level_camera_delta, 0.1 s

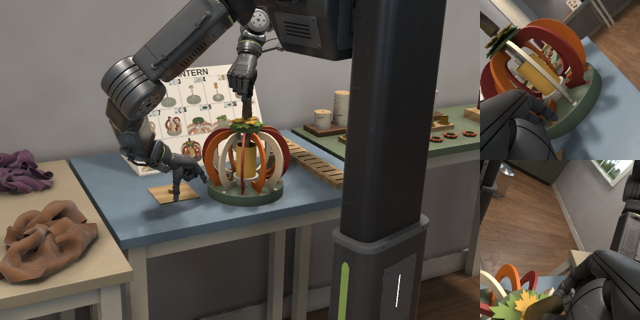R 22 418 1568, 0 100 -1, -33 0 -94, 9, tips 14 24 104, 13 54 105, 6 37 54, -9 35 48, -18 34 44. L -116 618 1456, 20 97 16, -75 26 -62, 56, tips 13 7 104, 12 -86 105, 5 -36 62, -8 -33 56, -18 -33 50. Base. Camera 1472, 0 35 94, 100 -1 0

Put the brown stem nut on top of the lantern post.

R499506500500500500491t501507498i501493498m500500500r500500500l500500500 L500500500500500500499t499500500m500499500r500500500l500500500
